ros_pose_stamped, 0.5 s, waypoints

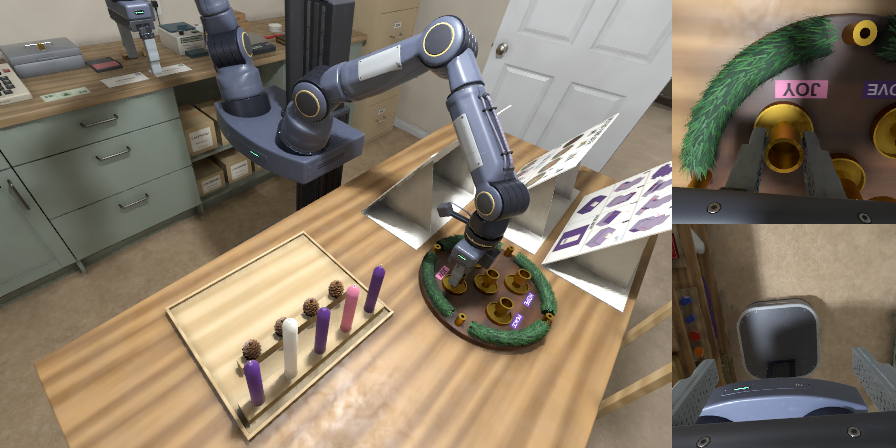R 372 -58 336, 0 0 -100, 0 -100 0, 110. L 108 723 57, 0 0 -100, -100 4 0, 28. Base. Camera 667 812 643, -55 -46 -69, -70 71 9
right_pose: {position: {x: 0.3725, y: -0.0577, z: 0.3363}, orientation: {x: 1.000, y: 0.000, z: -0.001, w: 0.001}}
right_gripper: {position: 0.1100}
left_pose: {position: {x: 0.1077, y: 0.7225, z: 0.0568}, orientation: {x: -0.692, y: 0.722, z: -0.002, w: 0.000}}
left_gripper: {position: 0.0284}
base: {forward: 0.0000, left: 0.0000, turn_left: 0.000}

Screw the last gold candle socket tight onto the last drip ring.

right_pose: {position: {x: 0.3722, y: -0.0575, z: 0.3364}, orientation: {x: 1.000, y: 0.000, z: -0.001, w: 0.000}}
left_pose: {position: {x: 0.1074, y: 0.7230, z: 0.0567}, orientation: {x: -0.704, y: 0.710, z: -0.002, w: 0.001}}
left_gripper: {position: 0.0434}
base: {forward: -0.0001, left: 0.0001, turn_left: 0.000}
